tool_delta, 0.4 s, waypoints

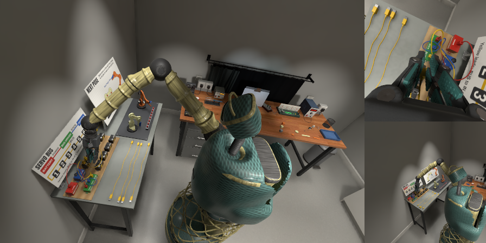R -393 960 579, 2 92 -39, -100 1 -4, 13. Base. Camera 1140, 10 70 71, 99 -15 0

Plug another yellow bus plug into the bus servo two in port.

R483515522498442510487
